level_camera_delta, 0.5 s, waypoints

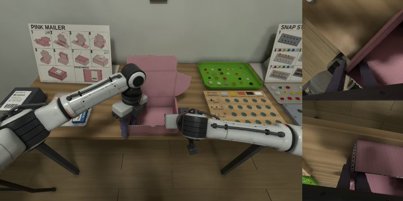R 110 524 364, -1 77 64, -100 0 -2, 9. L -94 525 293, -15 97 -19, 62 24 75, 33. Base. Head 0 49. Camera 1350, 0 75 66, 100 0 0

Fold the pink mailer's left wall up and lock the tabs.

R501506501500498500496 L500503502498500502496 B558500500
